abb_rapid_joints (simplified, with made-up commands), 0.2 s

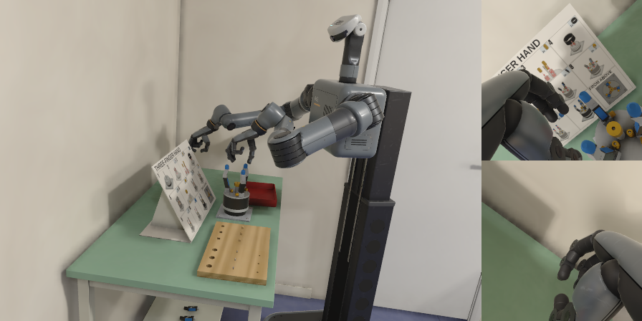R joints -6 68 -9 108 39 -56 47, 527 -478 169, -1 0 -100, 94 -33 -1, 7, tips 17 30 107, 25 63 109, 6 44 75, -13 40 67. L joints 63 32 -80 131 29 -90 85, 393 -103 254, 0 0 -100, -92 40 0, 47, tips 17 -15 124, 26 -79 125, 6 -79 125, -13 -40 66. Torso joints 760. Base. Camera 692 1313 679, -20 -94 -29, -98 18 8
T_ROB_R: MoveAbsJ [-6.3,68.3,-8.7,108.4,38.5,-56.2,47.5], v10, fine, tool0;
T_ROB_R: g_MoveTo 6.9;
T_ROB_R: Set_thumb [17.0,29.8,107.3];
T_ROB_R: Set_index [25.4,62.9,108.6];
T_ROB_R: Set_middle [5.6,43.5,74.6];
T_ROB_R: Set_ring [-13.1,40.4,66.6];
T_ROB_L: MoveAbsJ [63.0,31.6,-79.6,130.9,28.7,-90.0,85.1], v10, fine, tool0;
T_ROB_L: g_MoveTo 47.4;
T_ROB_L: Set_thumb [16.5,-15.0,123.9];
T_ROB_L: Set_index [26.4,-78.9,125.3];
T_ROB_L: Set_middle [5.6,-78.9,124.8];
T_ROB_L: Set_ring [-13.1,-40.3,66.4];
Set_torso [759.8];
Set_base [0.0,0.0,0.0];

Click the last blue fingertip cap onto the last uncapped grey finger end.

T_ROB_R: MoveAbsJ [-6.3,68.3,-8.7,108.4,38.5,-56.2,47.4], v10, fine, tool0;
T_ROB_R: Set_thumb [16.9,29.9,107.3];
T_ROB_R: Set_index [25.3,63.0,108.5];
T_ROB_R: Set_middle [5.6,43.5,74.7];
T_ROB_R: Set_ring [-13.1,40.4,66.7];
T_ROB_L: MoveAbsJ [60.9,32.8,-80.7,130.3,26.0,-91.1,88.3], v150, fine, tool0;
T_ROB_L: g_MoveTo 47.7;
T_ROB_L: Set_thumb [16.5,-14.7,123.9];
T_ROB_L: Set_index [26.4,-79.0,125.3];
T_ROB_L: Set_middle [5.6,-79.0,124.7];
T_ROB_L: Set_ring [-13.2,-40.3,66.5];
